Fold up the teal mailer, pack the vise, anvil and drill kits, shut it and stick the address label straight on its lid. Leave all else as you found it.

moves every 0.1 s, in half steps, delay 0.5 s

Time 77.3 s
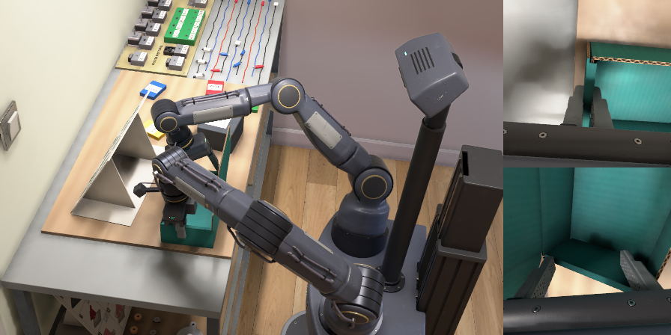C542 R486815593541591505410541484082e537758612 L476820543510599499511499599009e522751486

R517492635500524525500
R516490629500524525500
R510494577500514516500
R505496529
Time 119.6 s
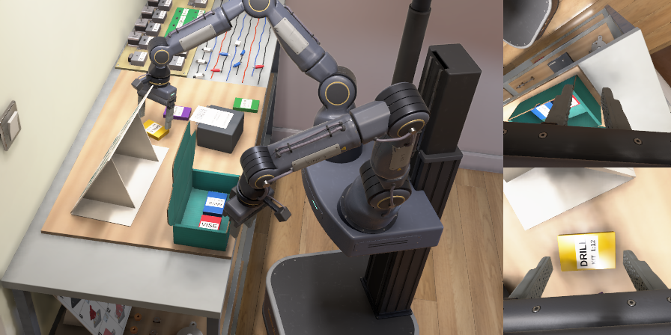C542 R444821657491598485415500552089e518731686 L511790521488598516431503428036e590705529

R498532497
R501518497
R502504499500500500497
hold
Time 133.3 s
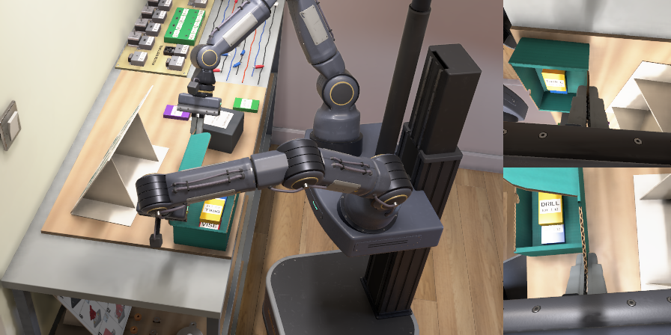C542 R479797604492584446401500514002e538712681 L469797536508584554401500514002e541737521

R524502489500566500500 L525502507500436500500
R523502487500566500500 L523502508500434500500
R520502486501562497500 L522500510500436500500
R517502486501562497500 L521500513500438500500
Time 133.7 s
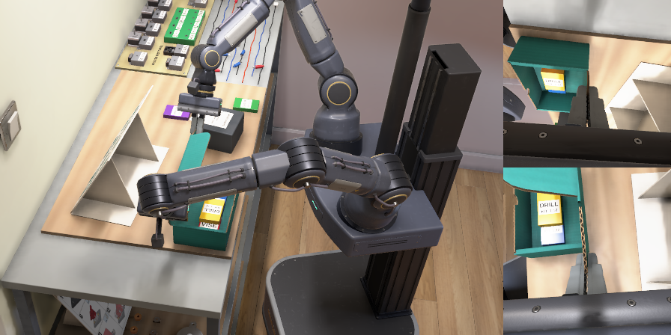C542 R479797604489584447402500519002e536714685 L469797536505584554400500509002e542736521

R515504482501562497500 L520500514500440500500
R515504482501560497500 L520500514500440500500
R511502480501562497500 L517500518500438500500
R511502480501564497500 L515500519500438500500
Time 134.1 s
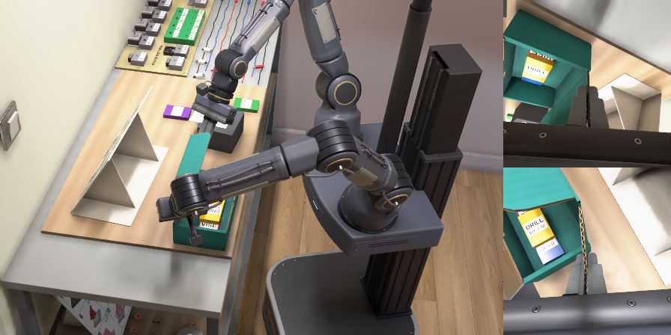C542 R483797602466583456420499560002e547707678 L474797536480584551406499465002e556723520

R508502477501568497500 L514500520500436500500
R506502478501566497500 L512500521500436500500
R503502480501564497500 L508502523500436500500
R501504481500562500500 L507502524500440500500
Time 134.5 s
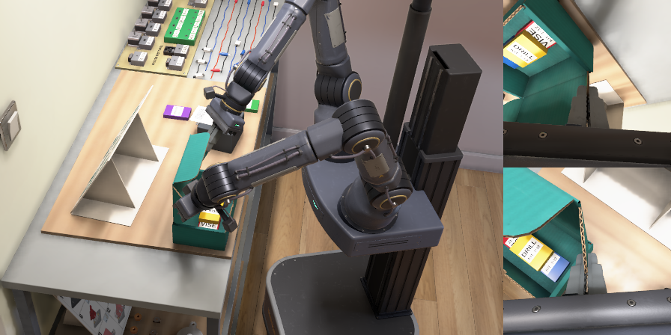C542 R486797599451583474453500588002e555702664 L477797539460584538430500428002e569713524

R506510487501544513500 L511508515503458514500
R518520495503520530500 L519518505507482533500
R527524499506502543500 L528524496506498543500
R527528499507500544500 L526526492505500545500
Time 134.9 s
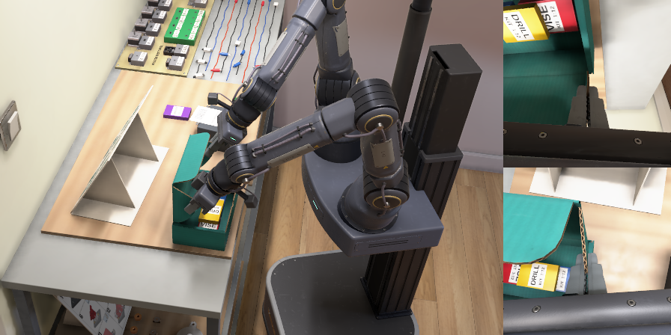C542 R487797594445583499498500600002e559701646 L480797543448584516471500404002e576706534

R522528499508500542500e584548401 L519528494506500543500e479524443
R521530500507502544500e591570393 L518530495506500543500e450530461
R518534503507502549500e596598386 L516534500505500545500e421548455
R515532503506500547500e589612394 L513532499506500543500e412568438
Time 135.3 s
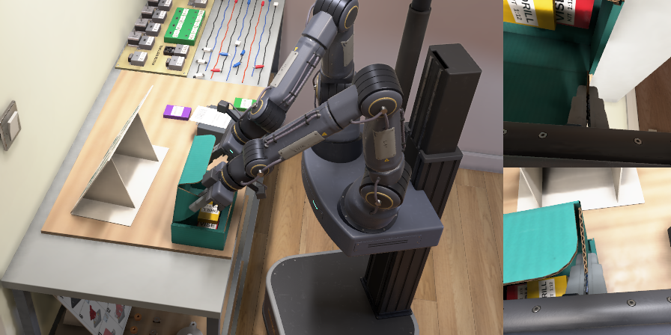C542 R489799591433573514523502597002e565704630 L482799545432573505495501400002e579703542

R510520501505500529500e554576437 L509520500505500525500e446550455
Le486518483
hold
L501502502499500494500
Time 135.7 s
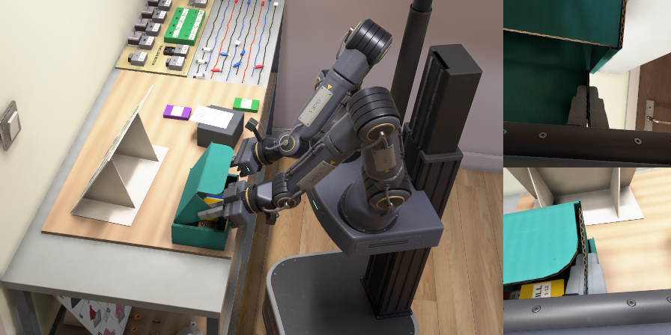C542 R493804591413546517521505598002e584714609 L487804545411544508493504400002e576708529

hold
hold
L499500498495502496516
L498498497493506495500
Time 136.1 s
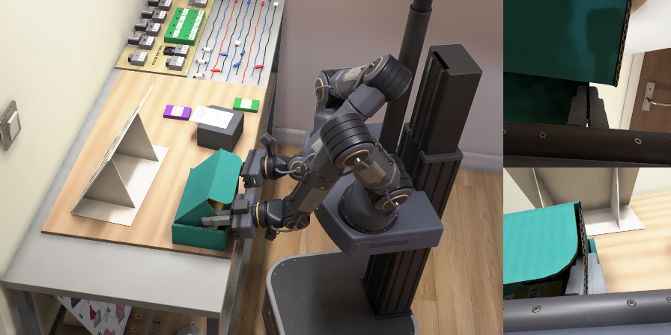C542 R495807590406529518520506598002e596729595 L488807544404527509492506400002e563718520

hold
L503494498495502496500
L535484489489502493500
L562472476480506489500
L566458470465510483500
L546452472454512480500
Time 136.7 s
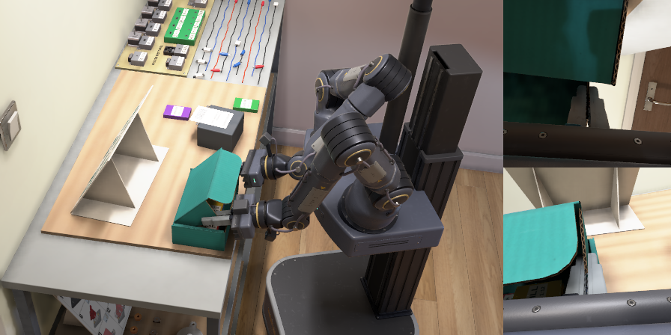C542 R495807590406529518520506598002e596729595 L488807544404527510491504401002e564718520

L524440473447514480500
L509434476445516481500
L503432477447518480500
L503434485450520478540
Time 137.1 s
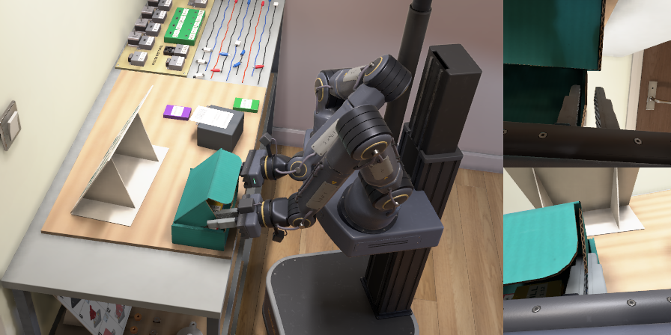C542 R495807590406529518520506598002e596729595 L494804541406534510488496401018e574712522

L499446507453526474540
L496464537456534467540
L493488557459542461540
L493504568463546455536
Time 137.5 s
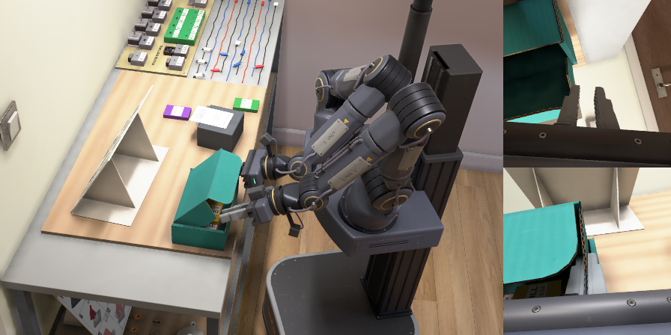C542 R495807590406529518520505598002e596729595 L500793535413548505475465410018e600703530

L493514573465548451500
L494516575469550449500
L494516570473548449500
L494516570476548447500
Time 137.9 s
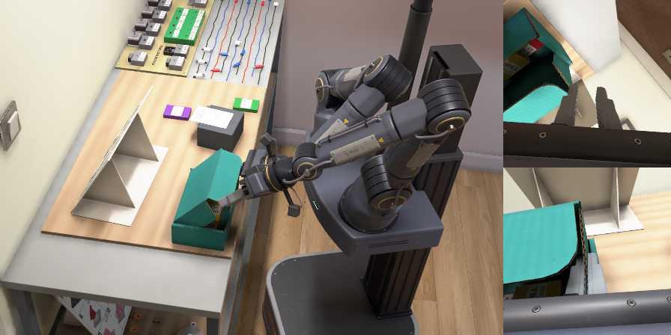C542 R495807590406529518520505598002e596729595 L500782536423564501452444433029e611703533

L494516575480552445500
L495514572486550448500
R500502504e476486507 L497508548493530467500
Re451472514
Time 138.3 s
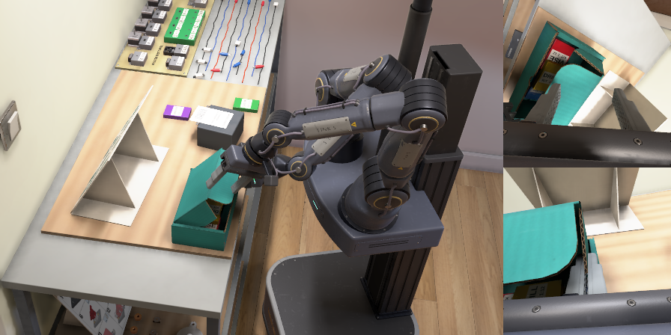C542 R495807590406529518520505598002e596729595 L498784550450587504417453470065e598703532

Re437466520
R501500502499502498516e434466522 L502500499500500500500
R498498504501496497500 L498526501498500485500
R494496506505490497500 L495554503496500468500
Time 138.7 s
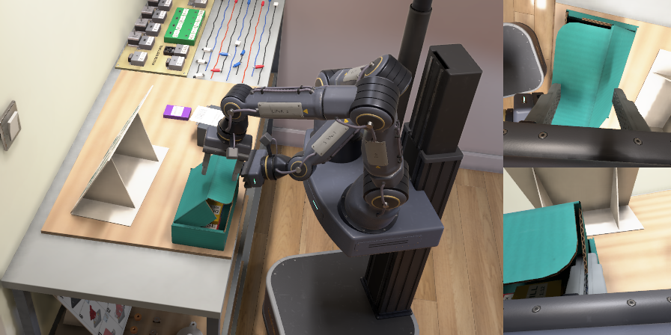C542 R495807590406529518520505598002e596729595 L497787564487599502401487508065e574706536

R495496507505492497500e505496504 L495552503495500471500
R500496504 L499522503498500488500
R530490497
R561482493500500500482
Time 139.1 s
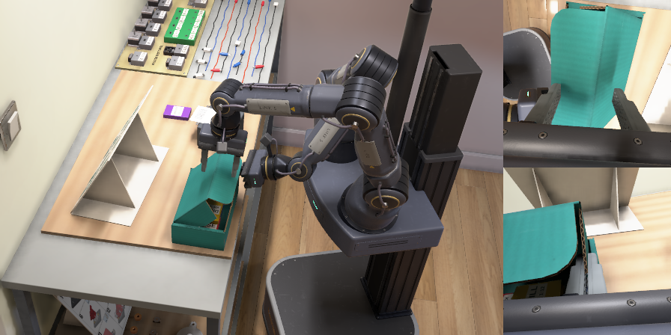C542 R495807591406528518520505598002e586724598 L497787567493600501401493513065e570707537

R572480498e524472535
R569488509e500470537
R536508519500498488500e472470532
R502528524501496477500e457474529
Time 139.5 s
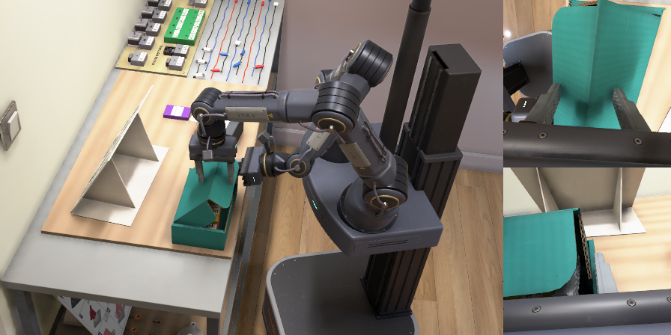C542 R494807591406529515516502599018e586722599 L495795567510600499401510513065e559712539

R481538520502496478500e458490508
R481540511
R489526504 L497514502500500504500
R497514502 L492534502501500511497
